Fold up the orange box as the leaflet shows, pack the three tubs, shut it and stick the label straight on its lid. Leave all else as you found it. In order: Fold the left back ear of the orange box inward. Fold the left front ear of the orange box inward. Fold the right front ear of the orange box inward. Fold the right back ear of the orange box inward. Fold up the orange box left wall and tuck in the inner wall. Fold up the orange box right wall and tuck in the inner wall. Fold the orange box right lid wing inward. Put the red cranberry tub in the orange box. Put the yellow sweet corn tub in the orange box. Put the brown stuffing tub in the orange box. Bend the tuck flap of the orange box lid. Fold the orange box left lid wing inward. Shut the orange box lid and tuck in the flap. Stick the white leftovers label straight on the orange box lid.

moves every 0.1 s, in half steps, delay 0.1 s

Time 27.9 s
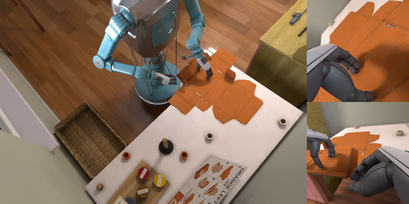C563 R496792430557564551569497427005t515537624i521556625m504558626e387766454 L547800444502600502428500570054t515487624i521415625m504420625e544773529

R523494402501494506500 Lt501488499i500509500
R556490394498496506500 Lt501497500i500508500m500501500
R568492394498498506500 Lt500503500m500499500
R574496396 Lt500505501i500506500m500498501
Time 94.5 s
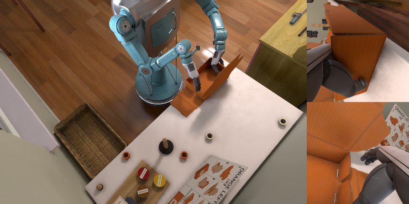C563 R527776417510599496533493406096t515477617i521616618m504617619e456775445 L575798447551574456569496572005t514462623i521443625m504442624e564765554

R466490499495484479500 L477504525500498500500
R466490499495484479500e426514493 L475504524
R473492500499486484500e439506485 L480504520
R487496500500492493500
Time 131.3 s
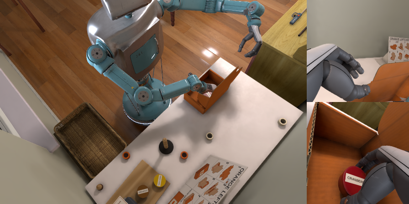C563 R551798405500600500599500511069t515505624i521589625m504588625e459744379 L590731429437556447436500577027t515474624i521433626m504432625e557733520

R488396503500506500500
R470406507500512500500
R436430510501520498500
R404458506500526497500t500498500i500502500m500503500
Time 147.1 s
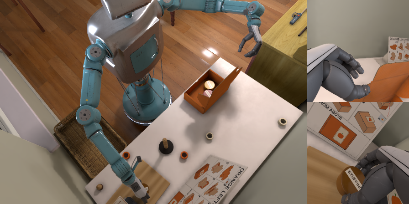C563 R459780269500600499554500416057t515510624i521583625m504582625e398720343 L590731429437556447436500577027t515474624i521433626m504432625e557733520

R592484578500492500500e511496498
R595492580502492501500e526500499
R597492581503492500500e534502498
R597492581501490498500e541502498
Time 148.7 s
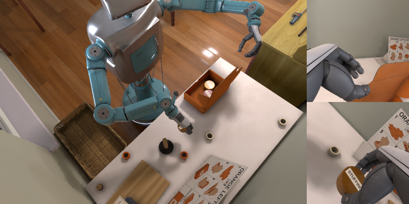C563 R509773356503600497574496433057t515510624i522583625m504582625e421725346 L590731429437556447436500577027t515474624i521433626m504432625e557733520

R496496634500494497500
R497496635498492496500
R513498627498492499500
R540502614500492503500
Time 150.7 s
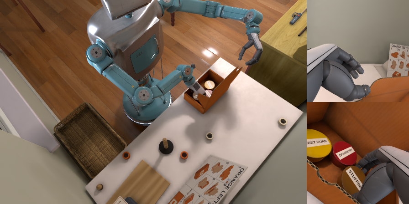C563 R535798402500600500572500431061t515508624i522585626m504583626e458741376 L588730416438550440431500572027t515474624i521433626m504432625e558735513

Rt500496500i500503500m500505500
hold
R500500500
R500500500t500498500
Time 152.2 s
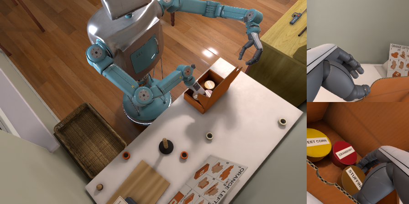C563 R535798402500600500572500431069t515505625i521588626m504588626e458741376 L588730417438550440430500572027t515474624i521433626m504432625e558735514

R501502498499502504500 L477512478
R504506498498504509500 L455522460t500498500i500504499m500502500
R503512500 L457524461t500496500i500506499m500504500
R502516501t500501500 L472516474i500505500m500504500
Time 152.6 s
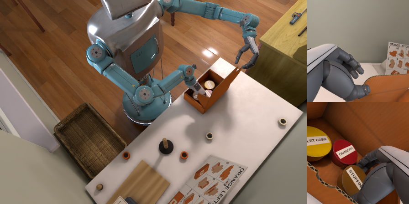C563 R535800402496600499571502429069t515504624i521588626m504588625e460740377 L581734410438550440431500572021t515472624i521437625m504435625e557737512

R498520499 L477514481t500496500i500504500m500504500
R498526499 L481514481t500497500i500504500m500504500
R497526500i501501500 L490510487t500497500i500505500m500504500
Lt500497500m500505500
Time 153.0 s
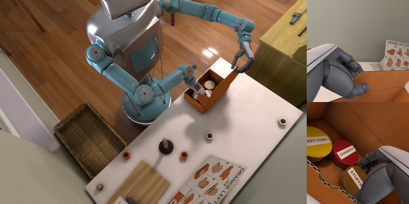C563 R536800402499600498571500429068t515505624i520587625m504588625e460741378 L578736407438550440431500572012t515468624i521442625m504440625e556739511

Ri502502500 Lt500497500i500504500m500505500
L502502501497500498500t500497500i500505500m500505500
L489504514480500483500t500497500i500505500m500505500
Ri503502500 L475508531463500465500t500496500i500505500m500505500
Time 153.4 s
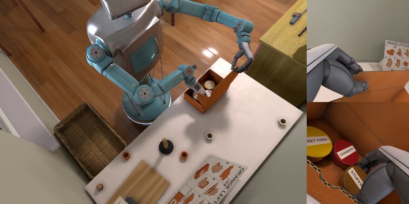C563 R536800402498600498570500429068t515505624i520587625m504588625e460741378 L577736408440550437431508572004t516465624i521447626m504445625e554741514

Rt500501500i503503500m501502500 L466508539452500457500m500504500
L464510538449502455500t499500500i500502499m500500499
L470516530452502454500t500489496i499510496m500503498
L478520523452500454500t502476489i498518491m501506496
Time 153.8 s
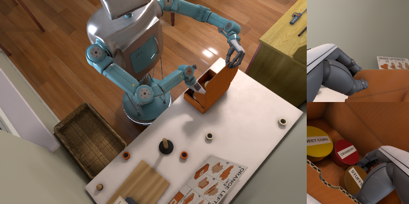C563 R536800402498600498570500429068t515505624i521588625m504588625e460741378 L570737415456543421441553562000t516463624i522447626m504449624e542755525

Rm500502501 L487526518452500454500t503468484i497524487m501510495
L493534512450500453500t502471485i497525487
L503542502452500454500t501473486i498527486
Rm500501501 L513552490452500454500t500474487i497528485
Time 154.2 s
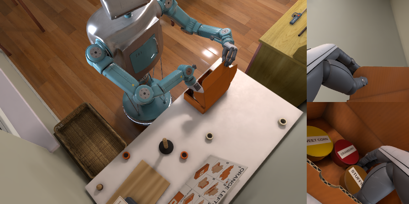C563 R535800402498600498570500429068t515506624i521589625m505589625e460741378 L567740418467525409465587536000t519458622i522445626m505450624e525772512

Ri502501501 L523564479452500454500t500473486i497527487
L526566475453500456500
Ri501501501 L525554476461500461500t503472485i497523488m500513493
Rm500501501 L524544478468500469500i498521490
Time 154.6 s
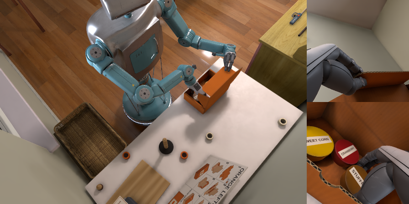C563 R536800402499600498570499429068t515505624i522588626m504589625e460741378 L571750414472501404498600501000t516460623i522449625m508446625e525771492

R498526499 L522542477473500473500
L517532483481500481500
Ri501502500m500501501 Lt506470484i498519490m496516492
L504512498501502498500
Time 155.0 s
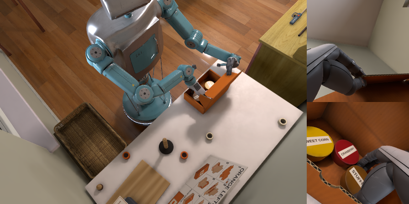C563 R536800402499600498571499429068t515505624i521588626m504588625e460741378 L573753411472492404510599489000t513460623i521449625m503444626e533763483

hold
L506514499t511470484m504517491
Ri501502499
L503510502511500508500
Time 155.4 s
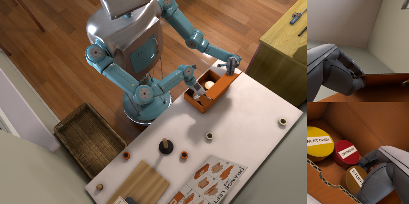C563 R536800402499600498571499429068t515505624i521588626m504588625e460741378 L574753411472491404511599488000t513460623i521449625m501444626e534762483

L497498508523500519500
Rm500502501 L491486516533500529500e449554562
Ri500502500 L490476517538502536500e454546576
Rm500503501 L490468517542500541500
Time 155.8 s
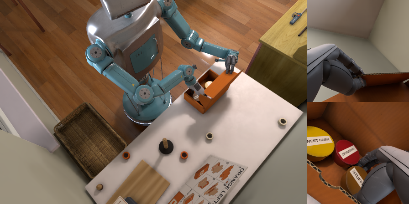C563 R536800402498600498571500429069t515505624i522589625m504588625e460741378 L571748414472508404491599511000t515460623i521449625m502445625e525771493

L494464511545500543500
L500464503547500544500t509470484i499518491
Ri500501501 L506474499534500535500t504485494i499509496m502506497
L506488499t499500500i501500500m500498501
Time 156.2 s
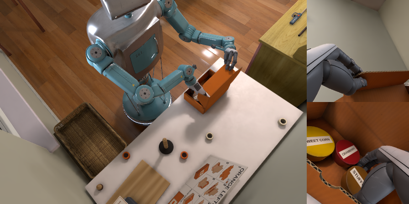C563 R536800402498600498571500429069t515505624i521589625m504588625e460741378 L570742415468524408468588535000t516460623i520448625m503447625e526772508

Lt499501500i501500500m499497501
Lt499502500i500499500m499497500
Rm501503501 Lt500502500m499497500
Lt500503499i500498499m500496499
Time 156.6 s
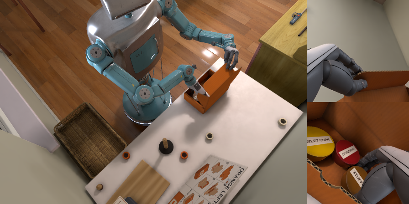C563 R536800402499600498571500429069t515505624i521589626m504588625e460741378 L570742415468525409466587536004t515463624i520446626m502443625e526772509

Lt500508500i500488499m501491500
Ri500501500 L502502497502500501500i500490500m502493500
Lt500505501
hold
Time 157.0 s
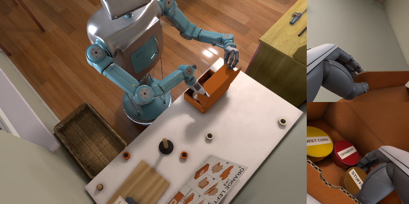C563 R536800402499600498571499429070t515505624i521588625m504590625e460741378 L570742415468525409465587536019t515470624i521436625m503436625e526772509

Rm501501501 L513500517502500501500
Rt501502500m501500501 L526494542503500502500t500499500i501501500
L535492553508500509500t500495500i501506500m500505500
Rt501502501 L537492545516498519500
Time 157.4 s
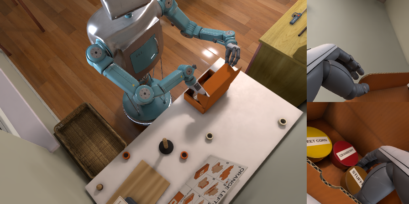C563 R536800402499600498571499429070t515505624i521588625m504590625e460741378 L575740424467528410461583540015t515468624i521439626m504438625e528770514

Rm500499502 L535494526528498533500i500506500m500505500e540458564
Ri500501500 L534496505541496545500t500497500m500504500
Ri500499500m500500501 L533498492546496552500t500497500
Rt501507500i500496500m500498500 L534500488548494556500t501500500i500502499m501500500
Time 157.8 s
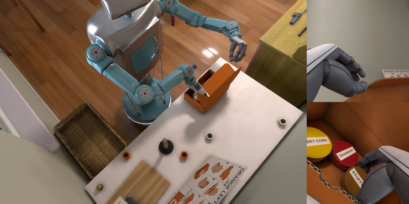C563 R536800402498600498571500429069t515505625i521588625m504590625e460741378 L580740425459539417441558556007t515465624i521443626m504443625e539758527

Rt501514499i500491500m500495499 L536500489548494556500t501494498i499505498m501502499
Rt501521499i500487500m500493500 L537502490548494556500t500498500i500499500m500501500
Rt501519499i500488500 L550514480538498546500t500496499i500502499m500502499
Rt501513499m500496500 L567530463522504531500t501490497i500506498m500503499
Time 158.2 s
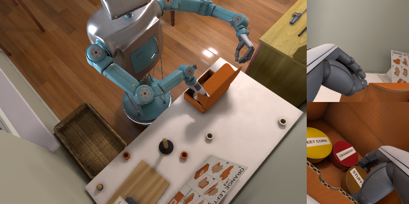C563 R536800402498600499571500429056t515514625i521585625m504585625e460741378 L590742423444545431425509566001t516461623i521446624m504444625e551741526

Rt501507499i500490500 L560548455509506519500t502484494i499511496m500506498
Rt501505500i500492500m500496500 L539562467503506510500t501488495i499508497m500504498
Rt501503500i500494500m500497500 L519574481t500506502i500496501m500497501
Rt501502500m500498500 L508582493499500502500i500495501
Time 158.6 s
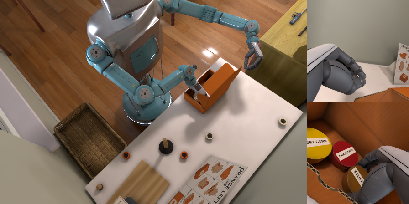C563 R536800402498600499571500429056t515513624i521584625m504584625e460741378 L597755417438542434428502569000t515459623i521446624m504446624e554743510

Rt501501500i500495500 L502584497t500506502m500496502
Ri500496500 L502584497i500499501
Rt501500500m500499500 L501564496
Ri500497500 L500532497
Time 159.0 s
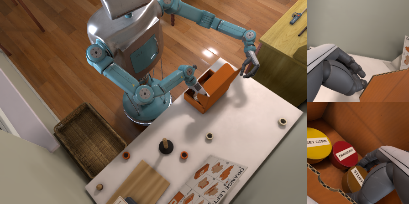C563 R536800402498600499571500429057t515512624i521584625m504584625e460741378 L597769417438542433427502569004t515463624i521443626m504444625e551749506

hold
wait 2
Rt500499500
L504502498
hold
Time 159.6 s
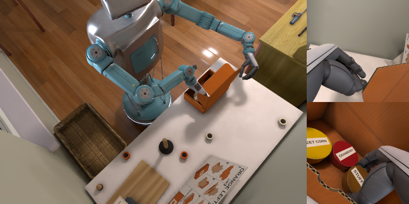C563 R536800402498600499571500429057t515512624i521584625m504584625e460741378 L597769417438542433427502569004t515463624i521444626m504444625e551749506

L504502498
hold
hold
L499502502
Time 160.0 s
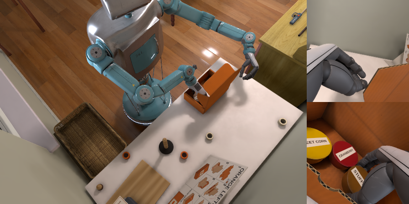C563 R536800402498600499571500429057t515512624i521584625m504584625e460741378 L597769416438542433427502569004t515463624i521444626m504444625e551749505

L485502517501496498500
L470502530501494496500e483516574
L460502537499492494500
L457504535499490494500
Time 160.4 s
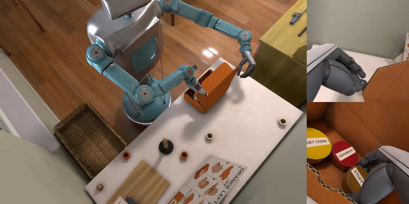C563 R536800402498600498571500429057t514512624i521584625m504583625e460741378 L592769422442544431425504566004t515462624i521444626m504443625e548751518

L452504532499486492500t500501501
L448506526500482487500
L448504514498480486500t501502501
L448502496498480486500t501504501
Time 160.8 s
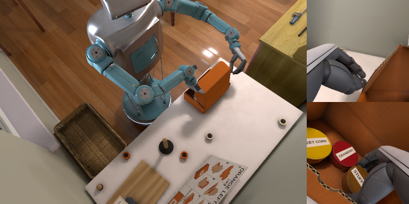C563 R536800402498600498571500429057t514512624i521584625m504583625e460741378 L581770427458548423417512554001t515459624i521444626m504443625e541751535

L452498484498482486500
L453494476498486486500t501506502
L458490466496486485500
L465490457497480480500t501506502
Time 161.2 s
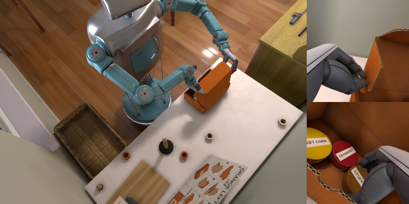C563 R536800402498600498571500429057t514512624i521584625m504583625e460741378 L573769422470551419413522545005t515463625i521443626m504443625e537753538

L477492451498476479500t500501500
L486496445501476478500t500498499
L494500451500482483500
L499500472500490490500i501498500
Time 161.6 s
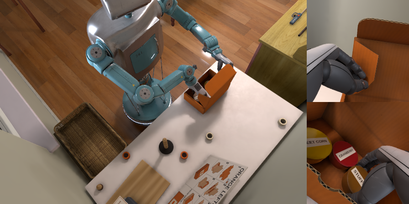C563 R536800402498600499571500429057t515512624i521584625m504584625e460741378 L569768412492553416412535531004t516463625i521445625m504443625e522771524

L503502490
Lt499500500
hold
Li500497501
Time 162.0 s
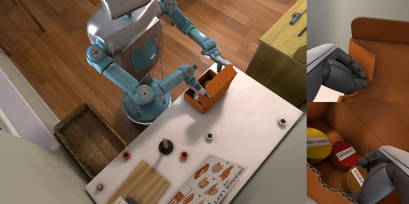C563 R536800402498600498571500429057t515512624i521584625m504584625e460741378 L570768412493553416412536530004t515463624i521445625m504443625e521772522

hold
L496502509503502502500i500497501
L484502535506508505500i500497501e515476551
R492522501i500499500 L474502558512516507500t500505500i500492500m500495500e533450584
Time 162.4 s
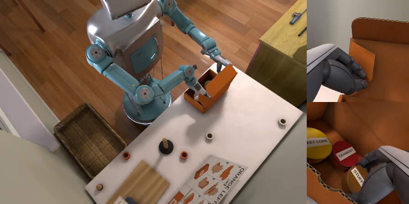C563 R536800402498600499571500429057t515512624i521584625m504584625e460741378 L567768417488555418412533535005t515463624i521442626m504443625e522770526

R493516502i500499500m500500501 L475500571522524507500t500511500i500486499m500489500e558416600
R494508501502500504500t500499500i500501500m500501500 L480496575531532505500t500515500i499480498m500485500e582376601
R497502500503500502500t500498500i500501500m500501500 L485494578537540500500t500517500i499478498m500484500
R497498500t500498500i500502500m500502500 L494492575538544496500t500518500i500484500m500483500
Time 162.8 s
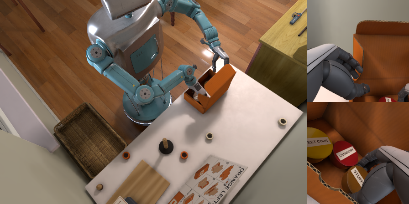C563 R536800402498600499571501429060t515511624i521586625m504585625e460741378 L562767433470572437424521561043t515480625i521419624m504426625e537747547

R498496499502500501500t500497500i500503500m500503500 L516486566532544491500t500518500i500488501m500482500e555360533
Rt500493500i500505500m500506500 L533482557524542488500t500519500i501488502m500482500e526428509
R500474500501498498500m500504500 L536478546515546483500t500515500i500490501m500486500
R499434502 L534472535508550476500
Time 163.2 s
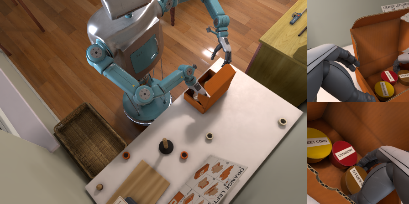C563 R536796402498600500571501430071t514505624i521590625m504590625e460740377 L567764445462584461449516585082t515502625i521405626m504405625e544727551

R490410507501496496500t501498500e499462472 L534464515495548466500
R475414517502492494500e491464466 L532460491481542459500i500499500
R457426525506486492500 L531460475473538453500
R438438536510482493500t500499500i500498500m500499500 L530460470468536452500
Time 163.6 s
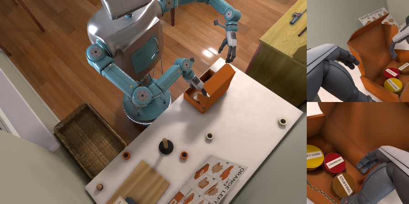C563 R531780405502600502575500434071t515504624i521591625m504590625e457734370 L574757444474588461480535591086t515504625i521403626m504404625e546734545

R432448512515482486500t500494500i500504500m500505500 L530466463462534457500
R432460467525480476500t500493500i500506500m500507500 L529474454456534465500
R433464436532480467500e345504407 L526484445453534473500
R431466424533480465500 L526488437448534479500
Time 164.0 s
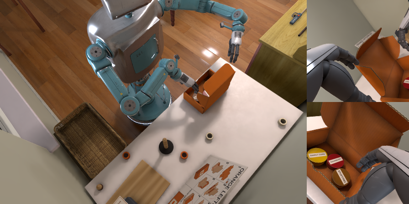C563 R518770401517597519584496445083t515498624i521596625m504596625e436734354 L580750434484578440514562577086t515504625i521403626m504403625e547746530

R441464429526478465500 L528492436445536480500
R456462435515474466500 L526494435444536481500
R480460446494470468500 L518496449458526486500
R509458457471466471500 L508500476
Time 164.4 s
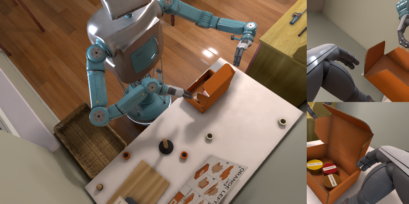C563 R509760387536588532590476464085t515497624i521596625m504597625e407731346 L585747420474553419539582541086t515504625i521403626m504403625e550749504

R525458466457464471500 L504502498
R530458470453464470500
R534466468456464465500e496472492
R544472468464464458500
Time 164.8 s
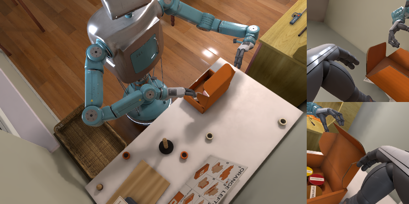C563 R516753381548586516587452496085t515497624i521596625m504597625e405725344 L585747420475553419539582542086t515504625i521403626m504403625e550749503

R554482470470466453500 L500502500500500500500
R560488472476466448500
R563492472480464446500
R564490470480464446500
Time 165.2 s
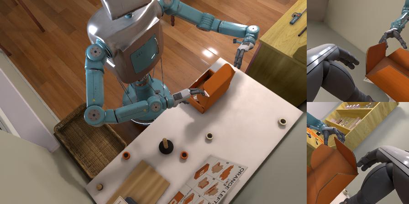C563 R529749374573567517562426527085t515497624i521596625m504597625e410725344 L585748420475553419539582542086t515504625i521403626m504403625e550749503

R547492480485472459500
R520498493493486480500
R504498498
hold
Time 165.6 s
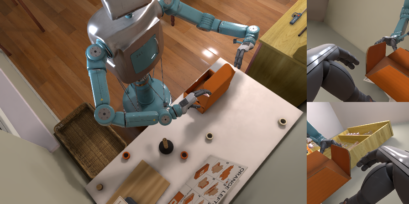C563 R535747372581553523542418539085t515497624i521596625m504597625e418726345 L585748420475553419539582542086t515504625i521403626m504403625e550749503

hold
hold
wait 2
L499498502
hold
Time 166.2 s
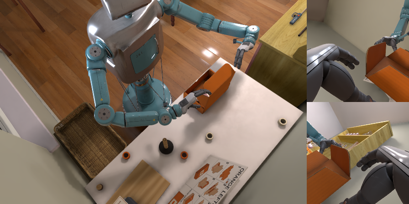C563 R535747372581553523543418539085t515497624i521596625m504597625e418726345 L585748420475553419539582542086t515504625i521403626m504403625e550749503

hold
hold
R510502513 L488502489
R521504525 L474504478
R526504532502502501500 L467504473
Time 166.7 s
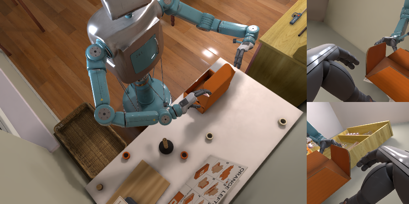C563 R537748374581553523543418539085t515497624i521596625m504597625e420727346 L583748419475553419539582542086t515504625i521403626m504403625e549751503

R526502532 L468504476500502500500
R525502533500502500500 L468504476
R523504529 L469506477
R509514524498500499500 L476512489
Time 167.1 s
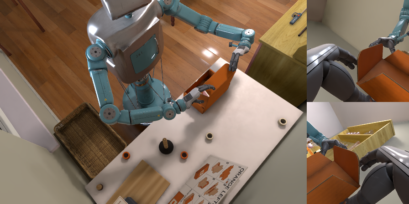C563 R542748381581554522543418538085t515497624i521596625m504597625e425731348 L577748414474553419540582542086t515504625i521403626m504403625e547754502

R495522516 L484522505498502499500
R488528516498498496500i500501501 L486530512497502498500t501499500e491510516
R487530515496496495500 L487528515495504496500e490510517
R479526522490490490500 L479524522490508490500
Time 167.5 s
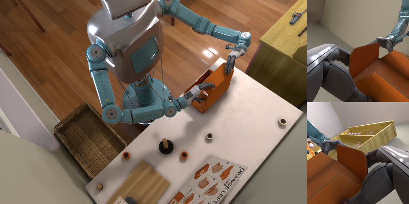C563 R541753384582552522542418539086t514497624i521598625m504597625e423736350 L573753414474552419541582540085t514503625i521403625m504403625e544757505

R474524528481486486500i500498500 L474522528483514483500t501499500i500503500m500501500
R473522530476484482500 L472522531479518477500t501495501i500506501m500503500
R473524530474482481500t502500500i500497500 L473524530481518476500
R474528528473482483500t502500501 L473528527482518474500t501495501m500503500
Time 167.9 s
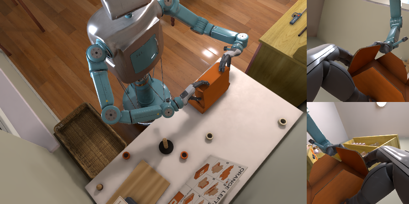C563 R535758391586545524526422556086t515497624i521598625m504597625e421738350 L567758421472545415557578523081t514500625i521403625m504406625e542760507

R477530528472484484500i500497501 L474530525482518474500t501498500m500501500
R478532526472484487500 L478534523483516473500t501500500i500503500
R481534523472484487500 L479536522483516473500t501502499m500499500
R483536520471484486500 L480538520486516472500i500502500
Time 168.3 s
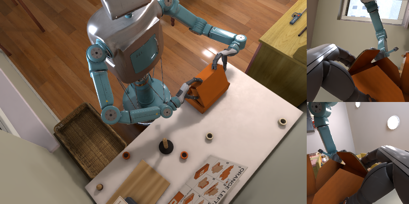C563 R530763396588541525512431572086t515497625i521597625m504597625e421738351 L562763426471541413572569508080t514499625i521403625m504406625e540761508

R485536521472486487500t500502500m500498500 L481536516487514473500
R492522511482492494500t500506501i500495501m500497501 L488524509493508482500t500502500i500501500
R498510503 L496510502498504493500
hold
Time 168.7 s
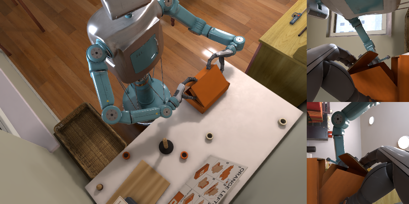C563 R527768399589539526501443582083t515498625i521596626m504596625e421739351 L559768429470538413582557497083t514502624i521404625m504405625e539762508

R501500498500500500500m500498500
R503500500m500497500
R501500498t500503500m500498500
R474496495497500498500t500501500i500498500m500499500
